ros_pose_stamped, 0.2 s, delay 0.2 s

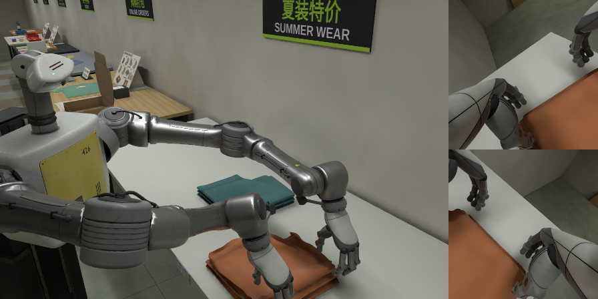R 648 -8 888, -23 21 -95, 84 -45 -31, 59, tips 12 13 134, 24 89 136, 7 89 135, -12 89 131. L 774 147 888, -26 16 -95, -73 61 30, 60, tips 12 -13 134, 25 -89 136, 7 -89 135, -11 -89 131. Base. Camera 805 -715 1587, -31 86 -40, 94 32 -4
right_pose: {position: {x: 0.6477, y: -0.0078, z: 0.8878}, orientation: {x: -0.851, y: -0.501, z: 0.049, w: 0.151}}
right_gripper: {position: 0.0593}
right_thumb: {thumb_x: 0.0125, thumb_y: 0.0133, thumb_z: 0.1340}
right_index: {index_x: 0.0244, index_y: 0.0887, index_z: 0.1355}
right_middle: {middle_x: 0.0066, middle_y: 0.0889, middle_z: 0.1350}
right_ring: {ring_x: -0.0115, ring_y: 0.0891, ring_z: 0.1311}
left_pose: {position: {x: 0.7741, y: 0.1466, z: 0.8882}, orientation: {x: 0.424, y: -0.892, z: -0.129, w: 0.087}}
left_gripper: {position: 0.0596}
left_thumb: {thumb_x: 0.0124, thumb_y: -0.0130, thumb_z: 0.1338}
left_index: {index_x: 0.0247, index_y: -0.0888, index_z: 0.1358}
left_middle: {middle_x: 0.0066, middle_y: -0.0888, middle_z: 0.1348}
left_ring: {ring_x: -0.0112, ring_y: -0.0892, ring_z: 0.1310}
base: {forward: 0.0000, left: 0.0000, turn_left: 0.000}

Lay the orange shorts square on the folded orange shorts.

right_pose: {position: {x: 0.6422, y: -0.0025, z: 0.9330}, orientation: {x: -0.854, y: -0.503, z: 0.040, w: 0.130}}
right_gripper: {position: 0.0591}
right_thumb: {thumb_x: 0.0121, thumb_y: 0.0130, thumb_z: 0.1341}
right_index: {index_x: 0.0244, index_y: 0.0895, index_z: 0.1352}
right_middle: {middle_x: 0.0067, middle_y: 0.0887, middle_z: 0.1350}
left_pose: {position: {x: 0.7674, y: 0.1518, z: 0.9334}, orientation: {x: 0.424, y: -0.895, z: -0.110, w: 0.077}}
left_thumb: {thumb_x: 0.0122, thumb_y: -0.0126, thumb_z: 0.1336}
left_index: {index_x: 0.0247, index_y: -0.0887, index_z: 0.1358}
base: {forward: 0.0000, left: -0.0001, turn_left: 0.000}
